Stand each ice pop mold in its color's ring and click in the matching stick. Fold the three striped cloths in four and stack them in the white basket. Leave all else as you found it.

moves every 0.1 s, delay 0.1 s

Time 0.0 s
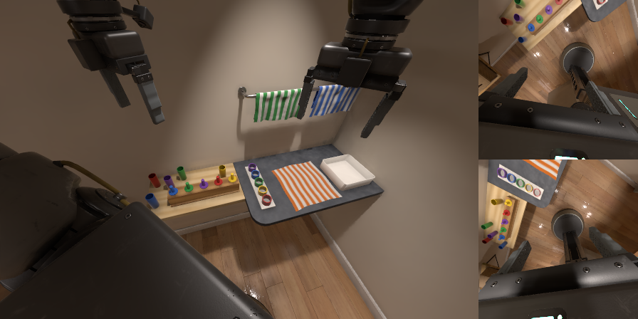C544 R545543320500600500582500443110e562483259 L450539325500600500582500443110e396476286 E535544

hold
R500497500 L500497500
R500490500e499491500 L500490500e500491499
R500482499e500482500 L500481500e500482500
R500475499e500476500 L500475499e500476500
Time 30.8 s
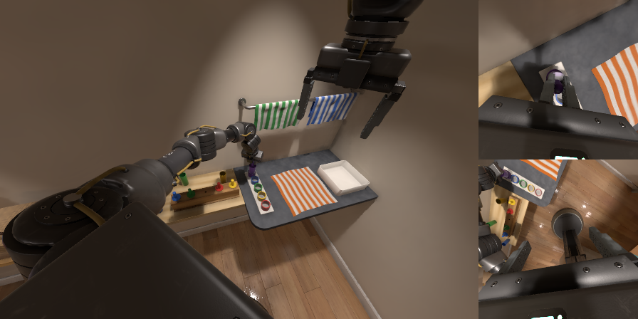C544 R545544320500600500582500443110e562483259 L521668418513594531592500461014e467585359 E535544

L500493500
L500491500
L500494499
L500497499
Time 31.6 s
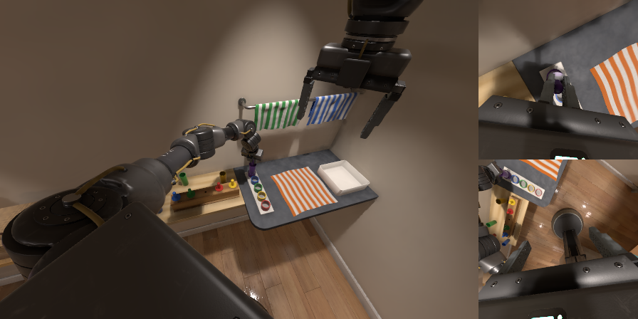C544 R545544320500600500582500443110e562483259 L521665418513594531592500461014e466584359 E535544

L500505499
L500506499
L500505500
L500504500
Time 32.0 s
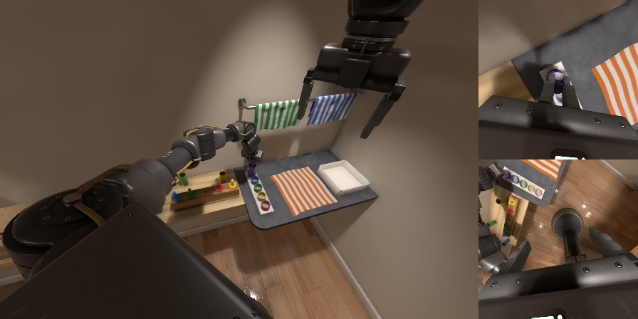C544 R545544320500600500582500443110e562483259 L521667418513594531592500461014e466585359 E535544

hold
hold
hold
hold
L500500500500500500522
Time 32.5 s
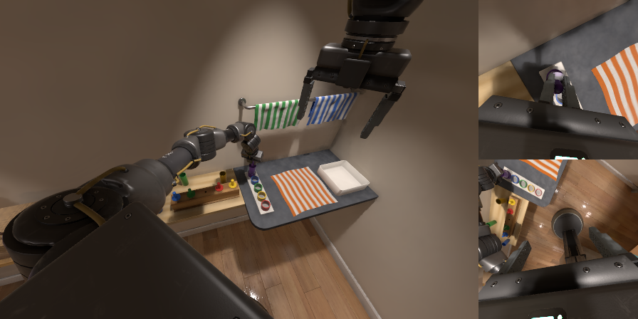C544 R545544320500600500582500443110e562483259 L521668418513594531592500460014e467585359 E535544

hold
hold
hold
hold
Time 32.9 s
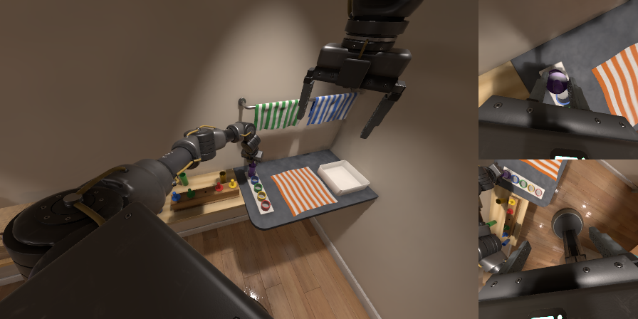C544 R545544320500600500582500443110e562483259 L521668418513594531592500460036e467585358 E535544

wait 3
L500489500
L499477499
L496466497500499499500
L490465492499496500505
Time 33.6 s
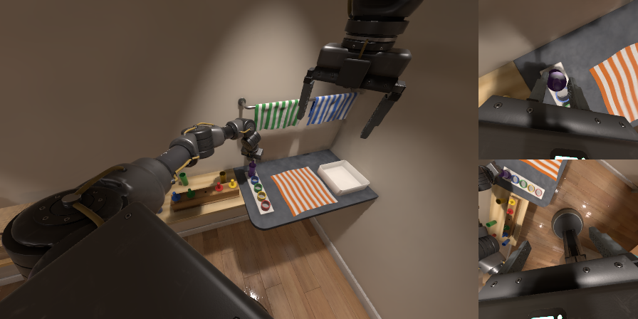C544 R545544320500600500582500443110e562483259 L521662418513594531592500461036e465583359 E535544

L479474486498491500500e475489507
L470486479497486501509
L463495474496482501500
L461498473496481501514e468497501
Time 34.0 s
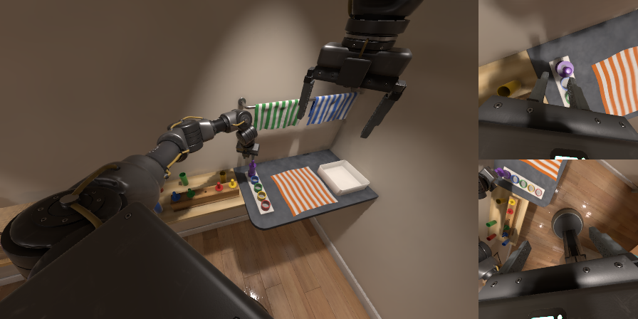C544 R545543320500600500582500443110e562483259 L512653412509595531596500474036e455579362 E535544

L460499473496482501500e469487503
L458500473496483501500e467481503
L455500474497489501500e460479501
L452501476498495500500e454479498
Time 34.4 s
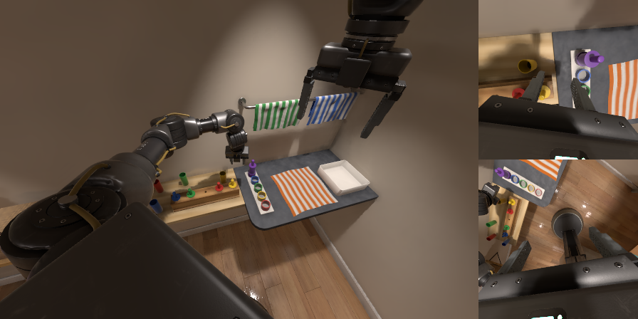C544 R545543320500600500582500443110e562483259 L496652401501596528600500497050e442576363 E535544

L450502477e451483494
L449502478e450491489
L448501479
L449501479
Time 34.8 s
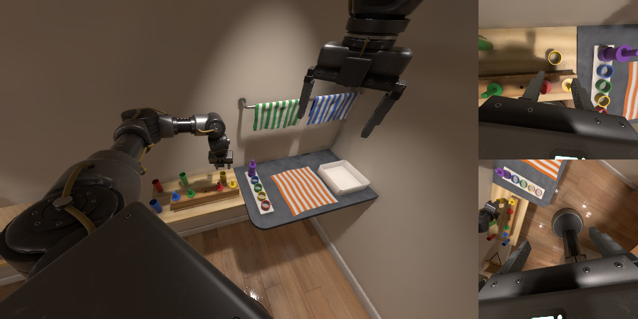C544 R545543320500600500582500443110e562483259 L477652393501596527600500499050e423569361 E535544

L450501479
L451501480
L450501480
L449501480
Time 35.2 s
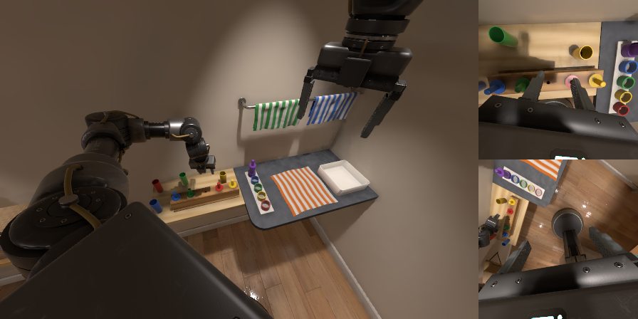C544 R545543320500600500582500443110e562483259 L456653385501596527600500499050e403567353 E535544

L450500480
L450500480
L450500480
L450501479
